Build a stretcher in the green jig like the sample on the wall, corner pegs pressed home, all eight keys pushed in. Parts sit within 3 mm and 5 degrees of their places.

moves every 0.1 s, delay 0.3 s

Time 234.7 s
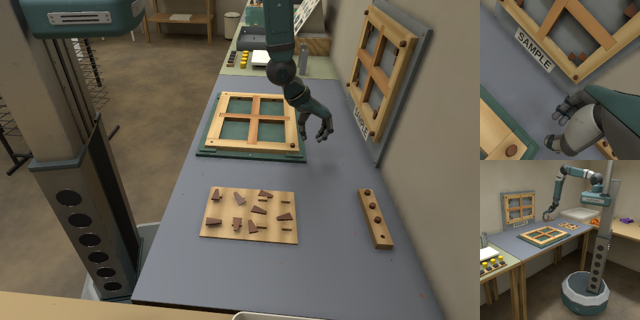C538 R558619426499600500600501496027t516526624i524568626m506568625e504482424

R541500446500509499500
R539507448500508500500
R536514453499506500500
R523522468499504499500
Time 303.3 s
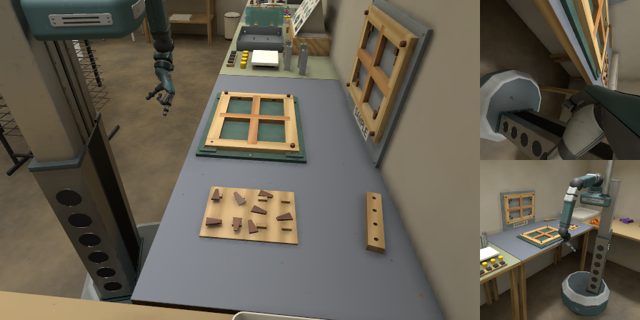C538 R418636510444576468569522431071t515488623i516605624m506544575e424505512

R500521500e500521500
R500525500e500525500
R500527500e500528500
R500527500e500527500
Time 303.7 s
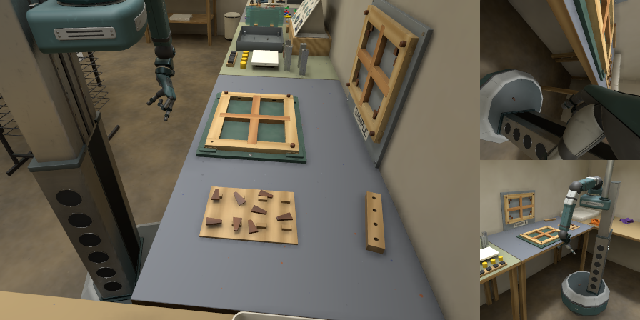C538 R418642510444576468569522431071t515488623i516605624m506544575e424511512

R500525499e500524500
R500522499e500522500
R501520500e500520500
R500521500e500521500
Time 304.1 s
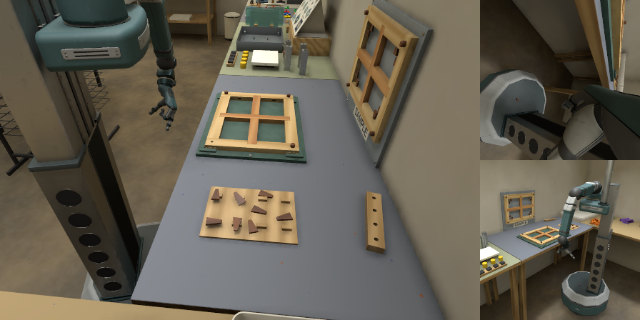C538 R418655510444576468569522431071t515488623i516605624m506544575e424525511

R500522499e500522500
R500520499e500520500
R500519500e500519500
R500519500e500519500
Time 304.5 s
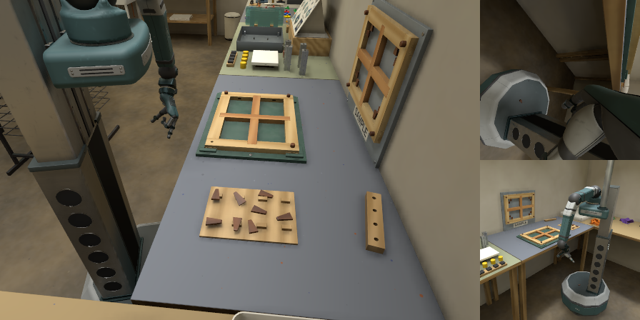C538 R418665510444576468569522431071t515488623i516605624m506544575e424534511

R500519500e500519500
R500519500e500519500
R500518500e500518500
R500518500e500518500
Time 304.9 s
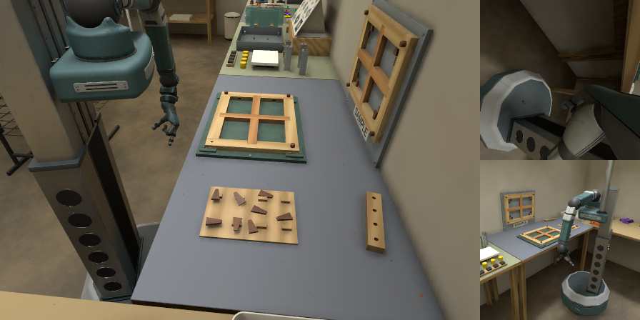C538 R418673510444576468569522431071t515488623i516605624m506544575e424542511

R500517500e500517500
R500517499e500517500
R500516500e500516500
R500518500e500518500
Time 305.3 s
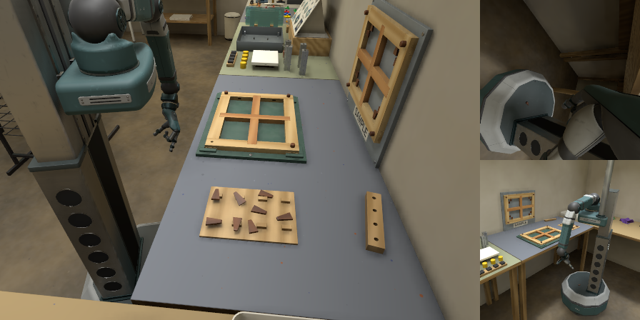C538 R418681510444576468569522431071t515488623i516605624m506544575e424550511

R500519500e500519500
R500518500e500518500
R500516500e500516500
R500516500e500516500
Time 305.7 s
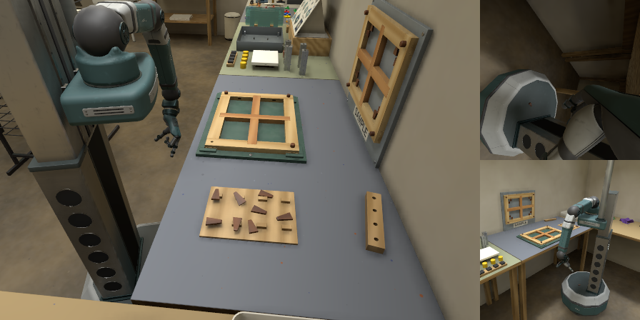C538 R418688510444576468569522431071t515488623i516605624m506544575e424558511

R500518500e500518500
R500519500e500519500
R500519499e500519500
R500517500e500517500
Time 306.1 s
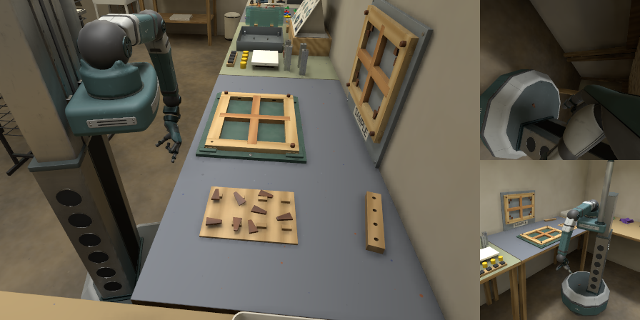C538 R418696510444576468569522431071t515488623i516605624m506544575e424565511

R500517500e500517500
R500517500e500517500
R500516500e500516500
R500516500e500516500
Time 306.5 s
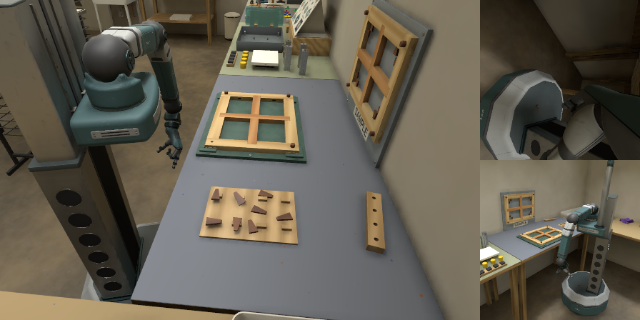C538 R418704510444576468569522431071t515488623i516605624m506544575e424573511

R500517500e500517500
R500517499e500517500
R500516500e500516500
R500516500e500516500
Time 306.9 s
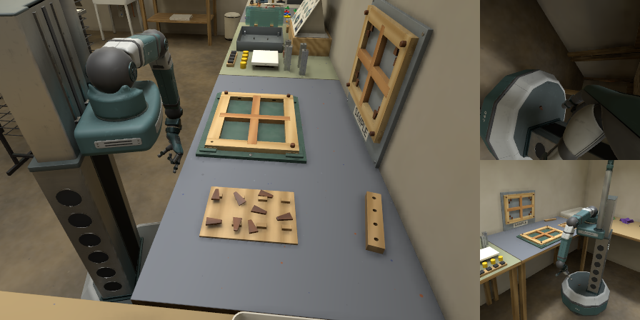C538 R418711510444576468569522431071t515488623i516605624m506544575e424580511

R500517500e500517500
R500517500e500517500
R500516500e500516500
R500515500e500515500
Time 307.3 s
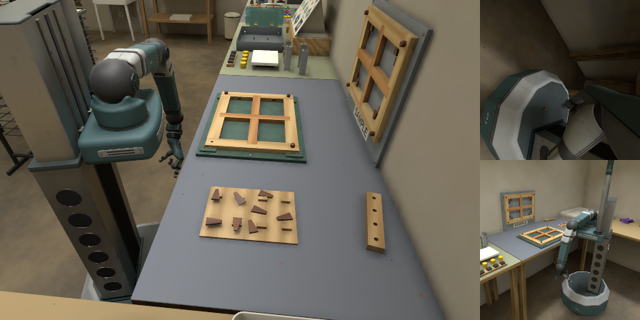C538 R418717510444576468569522431071t515488623i516605624m506544575e424585511

R500515500e500515500
R500516500e500515500
R500517500e500516500
R500516499e501517501
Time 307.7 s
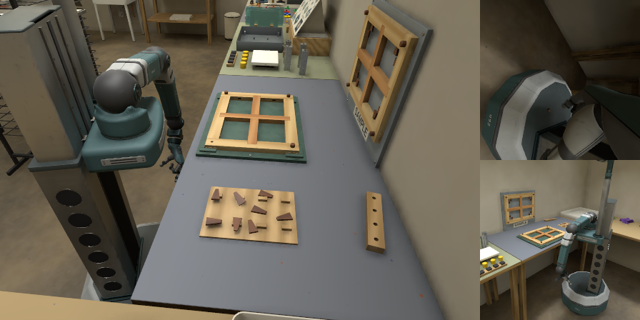C538 R418725510444576468569522431071t515488623i516605624m506544575e424594511

R500514499e500514501
R500511500e500511500
R500507501e500507500
R500504500
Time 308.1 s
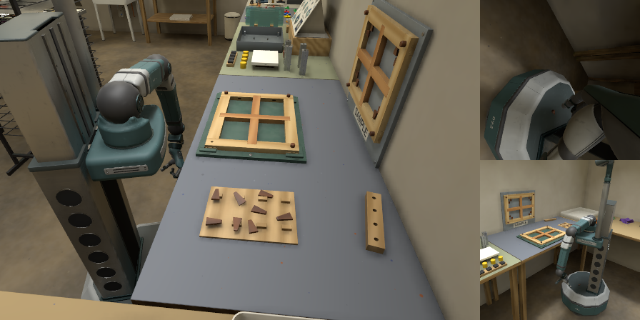C538 R418731510444576468569522431071t515488623i516605624m506544575e424599511

hold
hold
hold
hold
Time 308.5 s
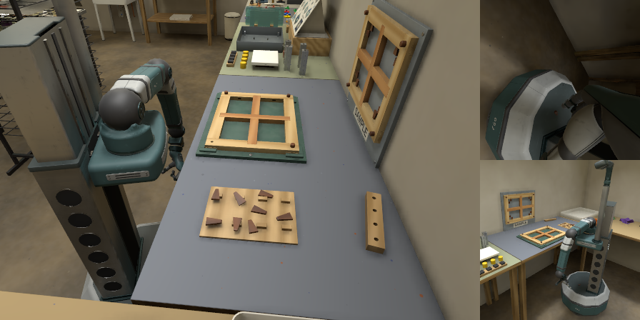C538 R418734509444576468569522431071t515488623i516605624m506544575e424603512

R500504500e500504500
R500511500e500511500
R500518500e500518500
R500524500e500524500
R500526500e500526500
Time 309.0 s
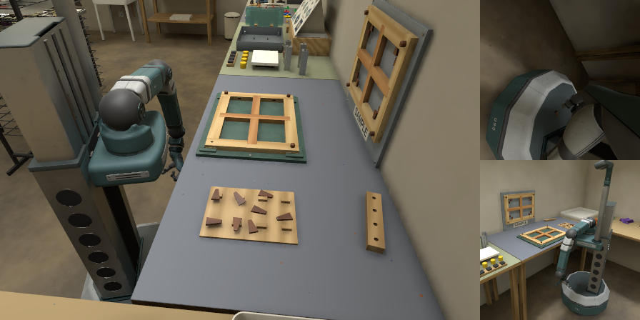C538 R418737509444576468569522431071t515488623i516605624m506544575e424605512

R500524500e500524500
R500523500e500523500
R500522500e500522500
R500522500e500522500
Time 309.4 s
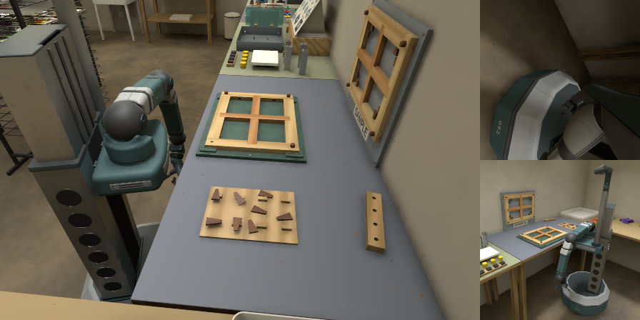C538 R418747510444576468569522431071t515488623i516605624m506544575e424615511

R500522500e500522500
R500523499e500523500
R500521499e500520500
R500515500e500515501
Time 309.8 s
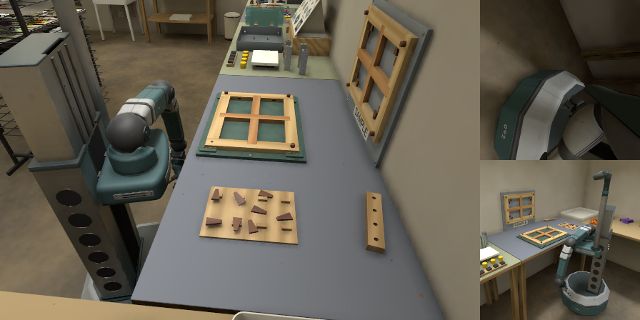C538 R418757510444576468569522431071t515488623i516605624m506544575e424625511

R500507500
hold
hold
R500501500
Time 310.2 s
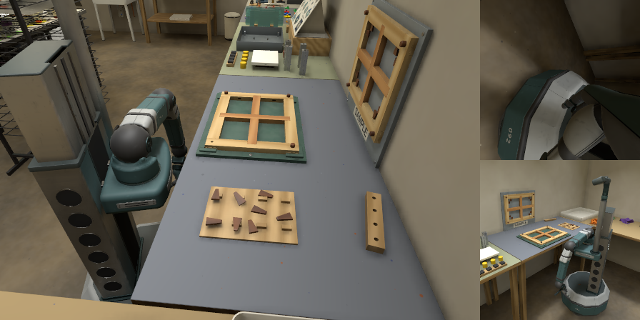C538 R418763509444576468569522431071t515488623i516605624m506544575e424632512

hold
Rt500506501i499497501
R501500490499501499500t500516501i499488501
R501501477498502499500t500516501i500488501
R501501470497502498500t500513500i500487500
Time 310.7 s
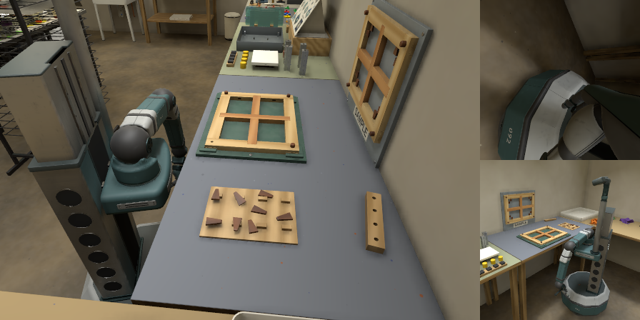C538 R418763510444576468569522431071t515488623i516605624m506544575e424631512

R501501468496502498500t500512500i500489500
R501501467496502498500t500514500i500487500
R501502467496503498500t500514500i500488500
R501501468496503498500t500511500i500488500
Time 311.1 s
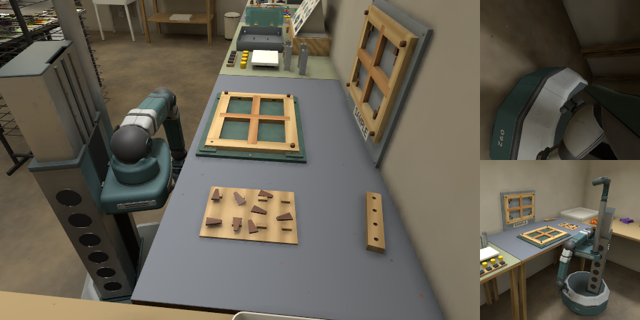C538 R418763502444576467568519429048t515504624i515592625m506544575e425630512

R501501467496503498500t500502500i500494500m500500499
R501501467497502498500t501513497i502484497m500500498
R501501468497502498500t500502500i500495500m501500500
R501501468496503498500t500502500
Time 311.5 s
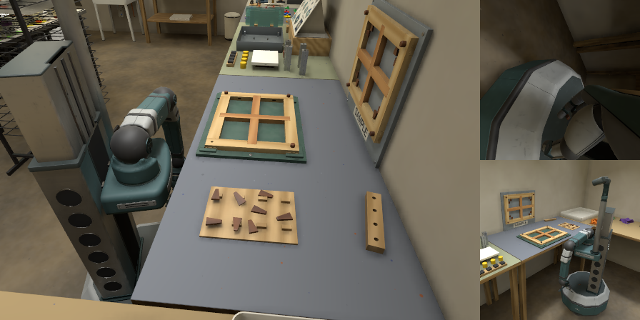C538 R418764488445576465565513426026t515519624i515577625m506544575e425630512

R501501467496503498500t501510498i501490498m500500499
R501501467496503498500t500500501i500501500m499500500
R501501468496503498500t500498501
R501502469496504498500m500500501
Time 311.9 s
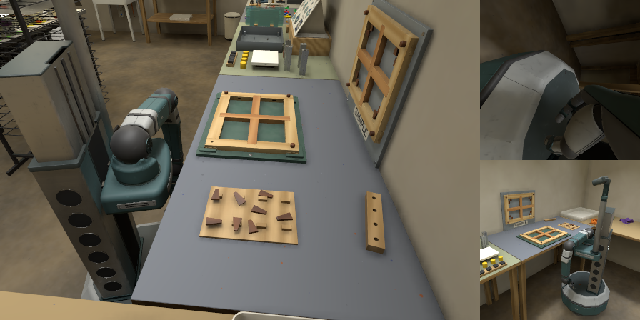C538 R419764472446576463562507422017t515524624i515569625m507544574e427632511

R501502469497504498500i499503501
R501504473498504498500t500499500
R500506478498503499500
R500507483499502500500
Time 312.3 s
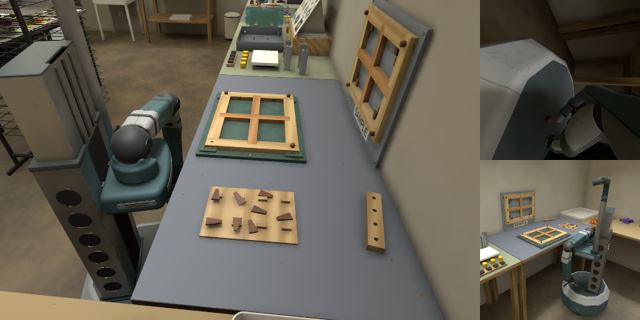C538 R419765458446575462558501419016t515525625i516569625m506544574e429635511

R500507487500502500500
R500505492
R500502497
hold
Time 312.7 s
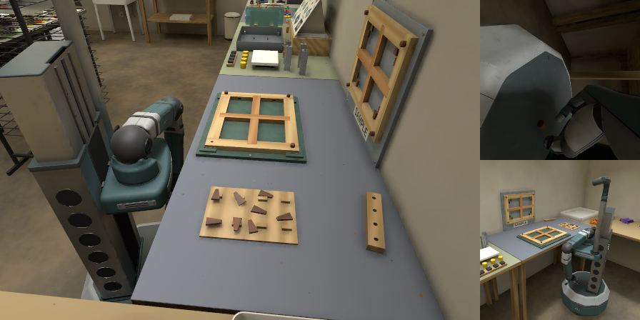C538 R419767449445575463555499416017t515525624i515570626m506544574e432640510

R500500500
hold
hold
hold
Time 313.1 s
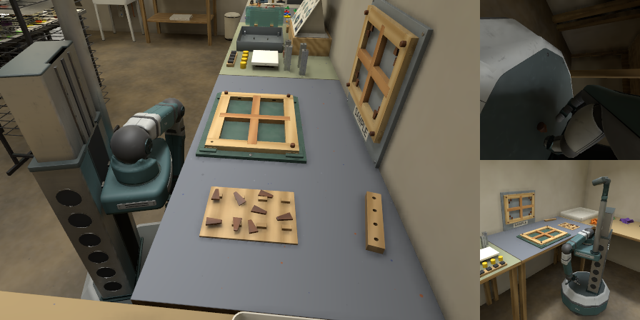C538 R419768448445575463554499416017t515525624i515570626m506544574e432641510

R500504500499499503500
R499508500499497505500
R499510500499497504500
R500508501
R500507501500500501500
R500505500
